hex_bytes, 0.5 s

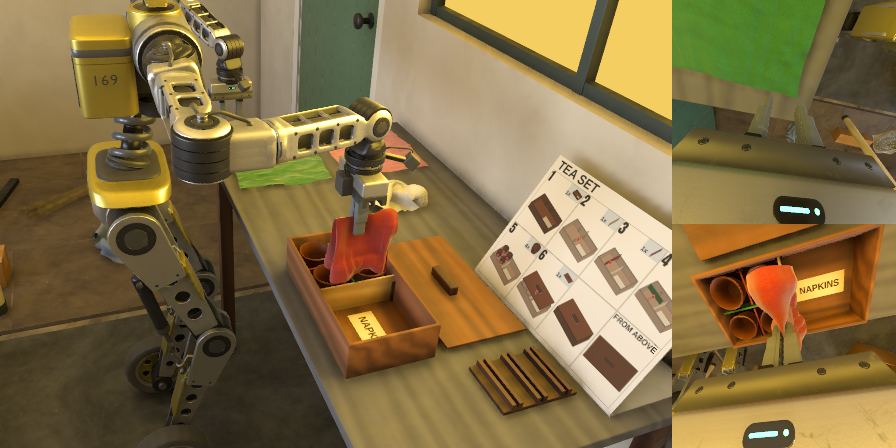R 80 614 964, 0 100 0, 37 1 -93, 3. L -245 716 1630, 0 100 0, -93 0 -36, 32. Base. Camera 803, 4 53 84, 100 -7 0

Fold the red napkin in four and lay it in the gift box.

7C6D0785E800800800FE2800800800800800800B6A800800800
